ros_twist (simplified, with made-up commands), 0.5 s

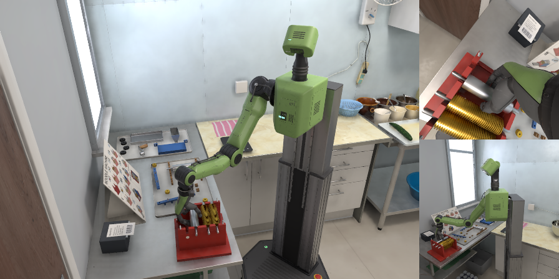R 565 -165 957, -42 36 -83, 63 -54 -55, 43, tips 15 18 124, 23 76 126, 6 76 126, -10 40 64. Base. Camera 1328 656 1973, -64 -59 -49, -67 74 -3

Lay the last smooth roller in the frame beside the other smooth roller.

twist: {linear: {x: 0.023, y: -0.040, z: 0.100}, angular: {x: -0.05, y: -0.04, z: -0.09}}
gripper: {position: 0.042}
thumb: {thumb_x: 0.000, thumb_y: 0.002, thumb_z: 0.000}
index: {index_x: 0.000, index_y: -0.002, index_z: 0.000}
middle: {middle_x: 0.000, middle_y: -0.002, middle_z: 0.000}
ring: {ring_x: 0.000, ring_y: 0.000, ring_z: 0.000}
cmd_vel: {linear: {x: 0.000, y: 0.000}, angular: {z: 0.000}}
